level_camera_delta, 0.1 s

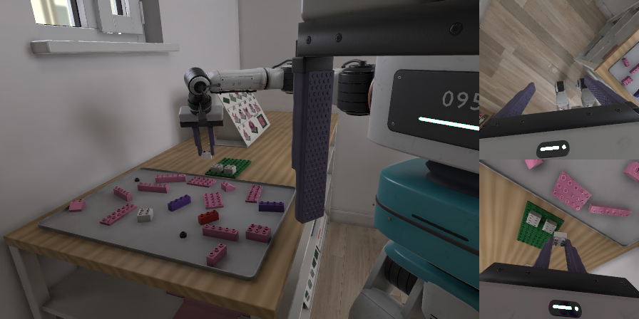R -122 307 950, -1 91 40, -100 0 -1, 30. L 88 122 159, 0 100 0, -48 0 88, 128. Base. Camera 386, -1 34 94, 100 3 0

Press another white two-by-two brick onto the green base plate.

R531506532500521500471 L500501500 B500500500
